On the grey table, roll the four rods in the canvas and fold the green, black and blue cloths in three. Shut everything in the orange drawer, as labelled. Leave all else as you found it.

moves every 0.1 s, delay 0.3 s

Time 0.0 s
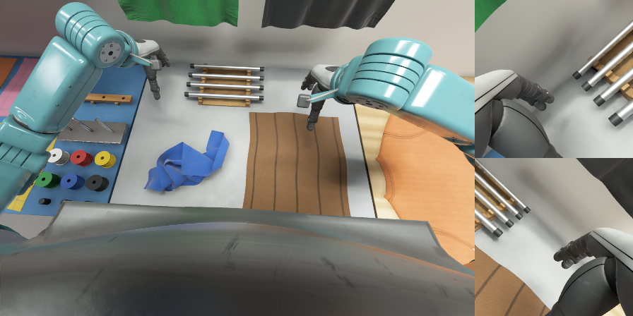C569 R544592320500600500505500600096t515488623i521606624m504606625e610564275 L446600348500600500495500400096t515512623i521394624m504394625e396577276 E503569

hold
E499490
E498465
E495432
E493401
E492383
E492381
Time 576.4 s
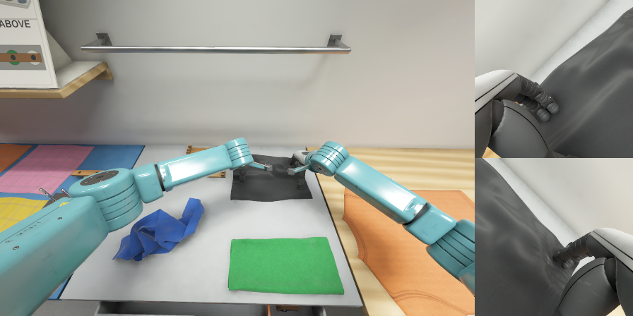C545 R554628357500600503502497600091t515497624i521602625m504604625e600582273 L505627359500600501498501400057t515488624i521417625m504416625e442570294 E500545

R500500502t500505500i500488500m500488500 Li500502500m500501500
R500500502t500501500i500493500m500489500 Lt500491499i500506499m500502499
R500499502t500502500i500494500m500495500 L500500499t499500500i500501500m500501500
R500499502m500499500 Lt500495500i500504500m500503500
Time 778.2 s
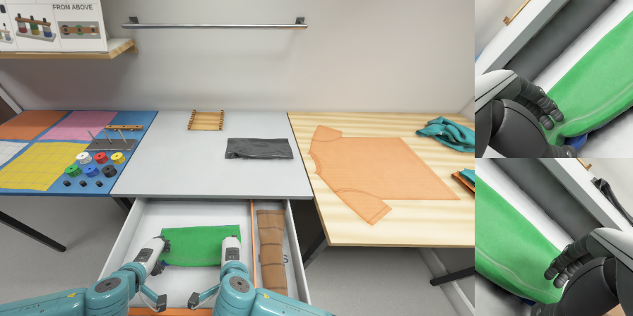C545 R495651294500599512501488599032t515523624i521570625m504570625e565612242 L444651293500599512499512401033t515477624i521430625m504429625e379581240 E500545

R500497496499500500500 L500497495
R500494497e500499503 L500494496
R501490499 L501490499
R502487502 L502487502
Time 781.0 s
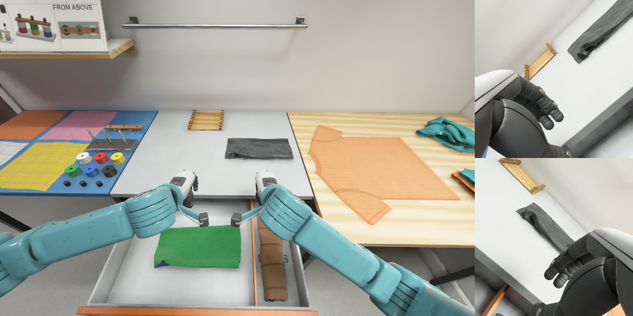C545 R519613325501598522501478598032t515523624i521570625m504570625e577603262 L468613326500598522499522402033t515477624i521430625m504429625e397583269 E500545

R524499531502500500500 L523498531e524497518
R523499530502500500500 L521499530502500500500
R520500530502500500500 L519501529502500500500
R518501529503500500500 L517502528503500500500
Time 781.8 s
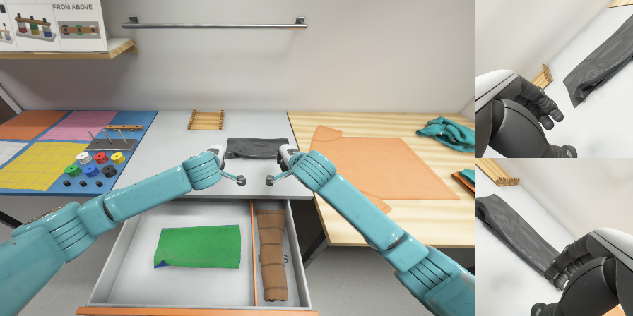C545 R538612352501596527501473596032t515523624i521570625m504570625e588595267 L486612352500596527499527404033t515477624i521430625m504429625e419583284 E500545

R512504525 L510505526502500500500
R511504524502500500500 L510505524502500500500e517493508
R507503515 L506502515
hold
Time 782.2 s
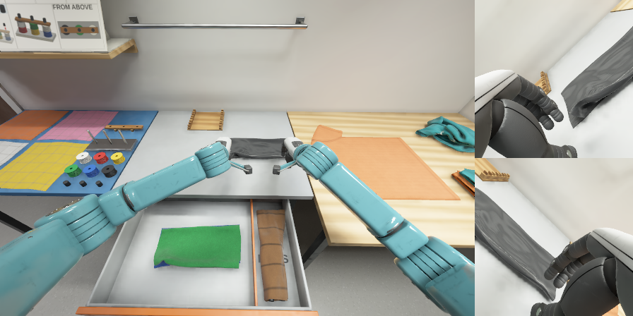C545 R544614363501595530501470595032t515523624i521570625m504570625e589592270 L491614364500596529499529404033t515477624i521430625m504429625e427581287 E500545

hold
hold
R501502504498500500500t500497500i500503500m500503500 L501502504498500500500t500503500i500497500m500497500
R502502509495500500500t500491500i500509500m500509500 L502502509496500500500t500508500i500491500m500492500
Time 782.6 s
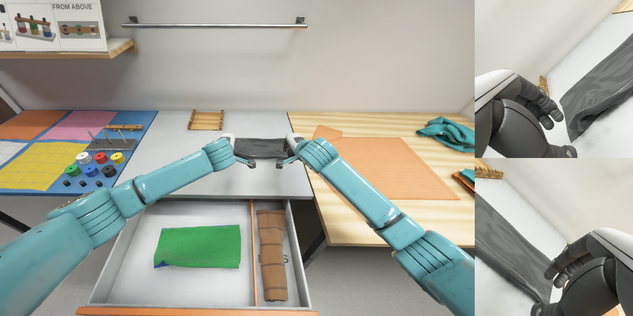C545 R546615368501595531501469595032t515523624i521570625m504570625e589591272 L493615369500595530499530405033t515477624i521430625m504429625e432579289 E500545

R502502510494500501500t500487500i500513500m500513500 L502502511495500500500t500512500i500487500m500488500
R501501510494500501500i500510500m500510500 L501502510494500500500
R501501510494500500500 L502501509494500500500
R502502510494500500500 L502501509495500500500
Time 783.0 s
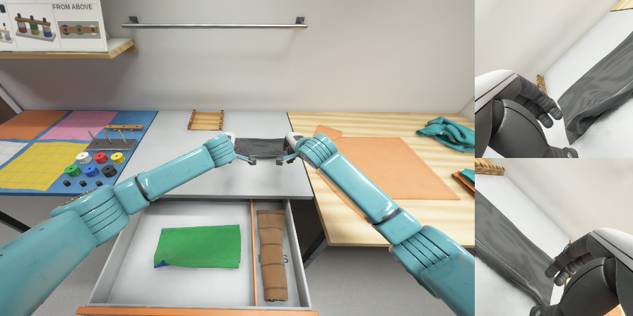C545 R547615371501596527501473596042t515518624i521576625m504576625e588589274 L494616371500596527499527404043t515482624i521424625m504424625e434578290 E500545

R502502509495500500500 L502502510495500500500
R502502509495500500500 L502502510494500500500
R501503509494500500500 L503502509494500500500
R501503510494500500500 L502502509495500500500
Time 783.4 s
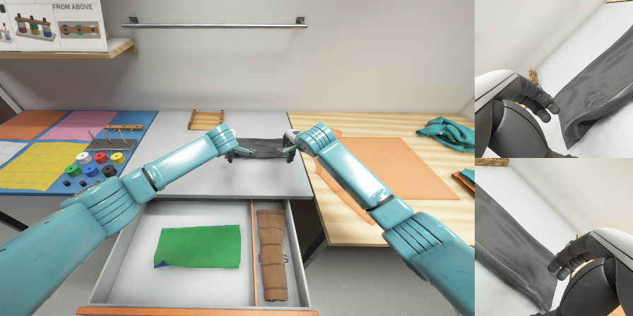C545 R548617374500598518501482598058t515510624i521583625m504583625e585586279 L494617375500598519499519402057t515489624i521417625m504417625e439575292 E500545

R502504509494500500500 L501505508494500500500
R501506507494500501500 L502506508494500500500e517484504
R502508506494500501500 L502508506494500500500e520483504
R501508505494500500500 L501508505494500500500e523484502
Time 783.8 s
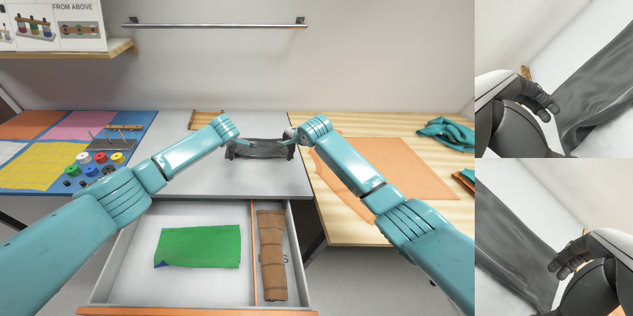C545 R548618378500600509501491600058t515510624i521583625m504583625e581582284 L495618379500600510499510400058t515489624i521417625m504417625e445570294 E500545

R501509502495500500500 L501509503495500500500e521488500
R500509501 L501508502e517492499
R501508501499500500500 L500508501499500500500e513495498
R500507500 L500507501e513496498
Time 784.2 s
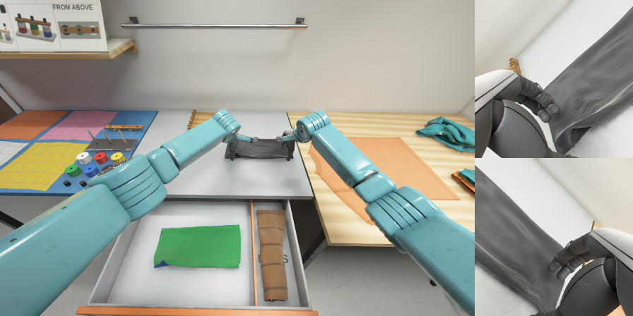C545 R549621380499600500501500600058t515510624i521583625m504583625e576578288 L496622381500600500499500400058t515489624i521417625m504417625e454564296 E500545

R500507500499500500500 L500508501499500500500
R500508500 L500507500e525490495
Le517493496
hold
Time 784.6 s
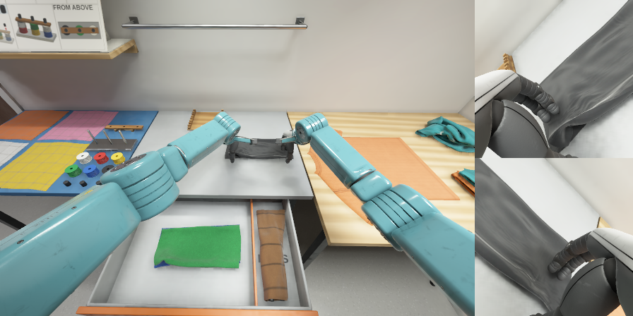C545 R549625380499600498501502600058t515510624i521583625m504583625e575577289 L496625381500600498499498400058t515489624i521417625m504417625e461561295 E500545

hold
hold
hold
R500501500 L500501500
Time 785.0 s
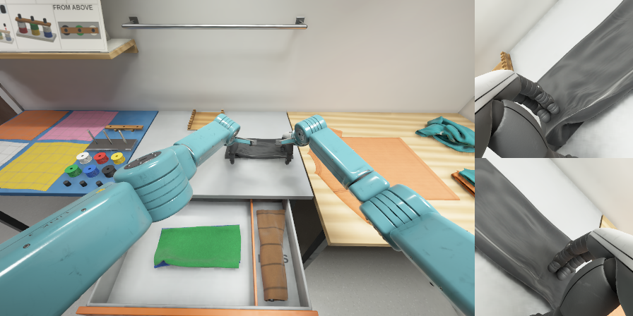C545 R549626380499600497501503600058t515510624i521583625m504583625e574577289 L496626381500600498499498400058t515489624i521417625m504417625e468558294 E500545

R500502500 L500503499
R500503500 L500504499
R500503500 L500503499
R500502500
R500502500
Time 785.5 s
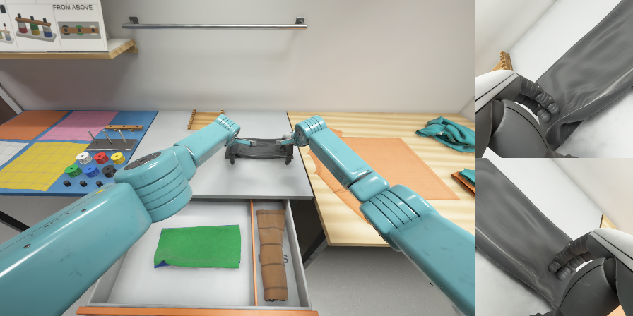C545 R549627380499600497501503600058t515510624i521583625m504583625e574577289 L496627381500600498499498400058t515489624i521417625m504417625e468558293 E500545

L500502500
R500502500
hold
hold
Le495503502
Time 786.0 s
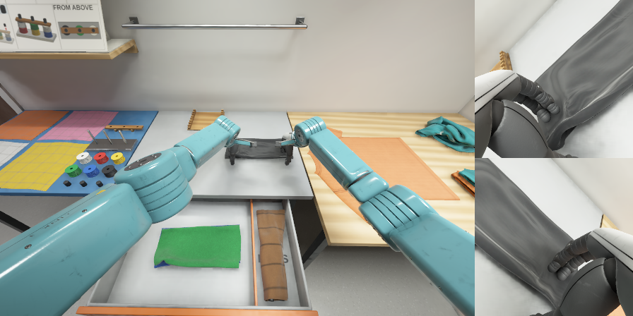C545 R549627381499600497501503600058t515510624i521583625m504583625e574578289 L496627381500600498499498400058t515489624i521416625m504416625e467559294 E500545

R499502498 L499502498m501500501
R498502495 L497502495
R497502492m500501501 L496502491
R497502491 L494503490
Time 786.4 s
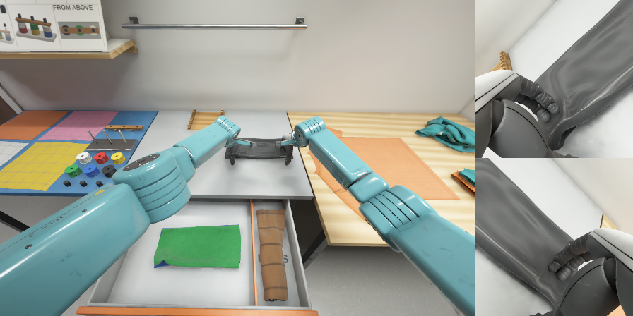C545 R549627381499600498501502600058t515510624i521583625m504583625e574578289 L496627381500600498499498400058t515489624i521417625m504417625e467559294 E500545

R497503490 L495502490
R496503489 L494502489m499501500
R496502488m500499500 L493503488
R495502487 L493502487
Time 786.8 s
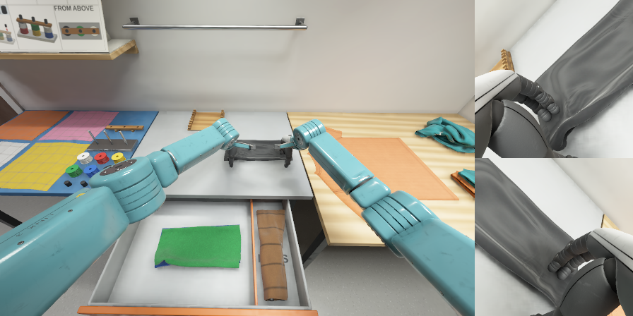C545 R548628378499600498501502600059t515510624i521583625m504585625e575580287 L495628378500600499499499400058t515490624i521416625m505416626e454565296 E500545

R495502486m500498500 L493502486
R495502486 L493502486
R495502485 L493502485
R494502485 L493503485
